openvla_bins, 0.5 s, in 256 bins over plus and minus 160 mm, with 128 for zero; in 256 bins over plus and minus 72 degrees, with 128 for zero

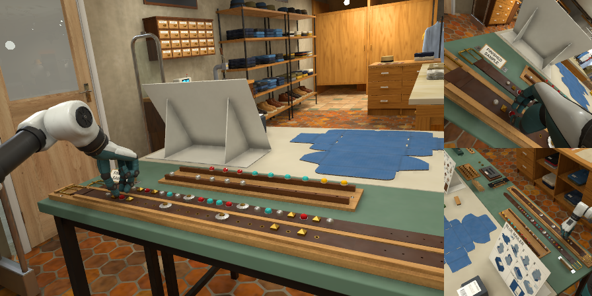R -250 101 830, 10 96 27, 47 -28 84, 10, tips 15 34 124, 24 59 125, 6 58 125, -10 41 65, -21 39 59. Base. Camera 343, -10 -96 -27

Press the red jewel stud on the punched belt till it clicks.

129 133 130 128 128 128 0 128 133 128 128 122 128 128 121 128 128 128 128 128 128 128 128 128 128
